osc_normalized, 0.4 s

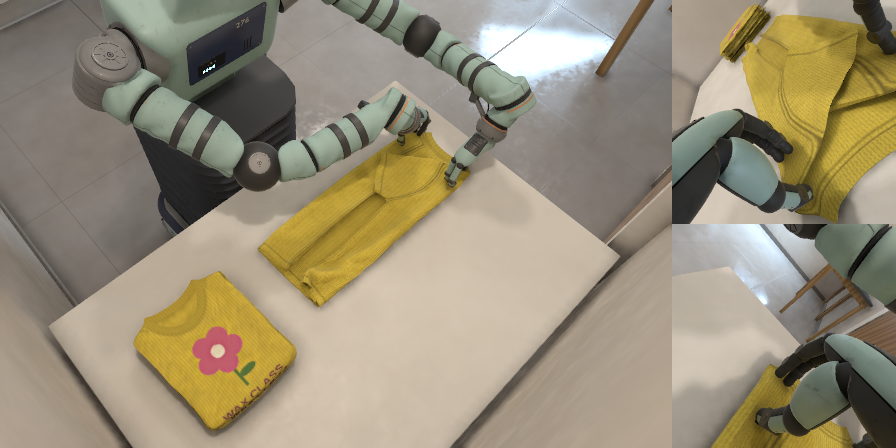R 435 257 19, 0 2 -100, 0 100 2, 35, tips 12 15 104, 18 63 105, 4 63 105. L 577 261 19, 0 1 -100, -6 100 1, 36, tips 13 -15 104, 17 -63 105, 4 -64 105. Base. Camera 861 -428 996, -33 36 -87, 69 73 4

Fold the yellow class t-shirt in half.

[0.003, 0.002, -0.020, 0.000, 0.000, 0.000, 0.11, 0.000, 0.000, 0.000, 0.000, 0.000, 0.000, 0.000, 0.000, 0.000, 0.001, -0.001, -0.022, 0.000, 0.000, 0.000, 0.11, 0.000, 0.000, 0.000, 0.000, 0.000, 0.000, 0.000, 0.000, 0.000, 0.000, 0.000, 0.000]
